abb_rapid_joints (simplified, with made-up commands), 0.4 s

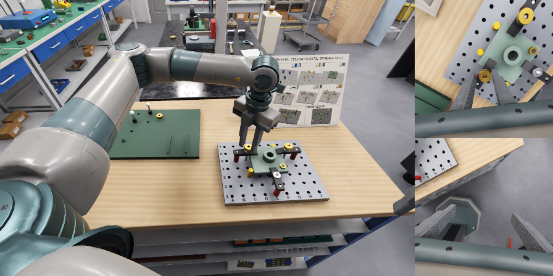R joints 103 55 -84 129 -74 98 -105, 453 -261 223, 0 0 -100, 0 -100 0, 128. L joints 89 36 -89 109 -91 90 -122, 570 148 98, 0 0 -100, -26 -97 0, 36. Torso joints 717. Base. Head 31 45. Camera 126 41 574, 60 36 -71, 51 -86 0
T_ROB_R: MoveAbsJ [102.9,55.3,-83.7,128.8,-73.6,98.4,-104.9], v10, fine, tool0;
T_ROB_R: g_MoveTo 128.0;
T_ROB_L: MoveAbsJ [89.1,35.5,-89.3,109.0,-90.9,90.3,-121.7], v10, fine, tool0;
T_ROB_L: g_MoveTo 36.5;
Set_torso [716.7];
Set_base [0.0,0.0,0.0];
Set_head [30.9,44.9];

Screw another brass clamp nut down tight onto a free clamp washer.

T_ROB_L: MoveAbsJ [89.0,35.4,-89.0,108.8,-91.0,90.6,-62.3], v10, fine, tool0;
Set_base [0.1,-0.1,0.0];
